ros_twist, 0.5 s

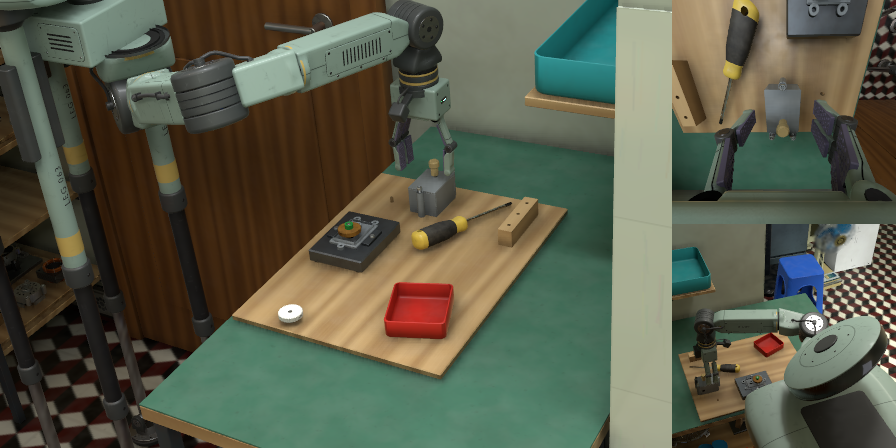R 682 159 101, 0 0 -100, -100 2 0, 72. Base. Camera 1503 -1283 1008, -49 70 -52, 85 52 -11

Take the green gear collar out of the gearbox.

twist: {linear: {x: -0.053, y: -0.166, z: 0.036}, angular: {x: -0.01, y: 0.01, z: 0.00}}
gripper: {position: 0.031}
cmd_vel: {linear: {x: 0.000, y: 0.000}, angular: {z: 0.000}}
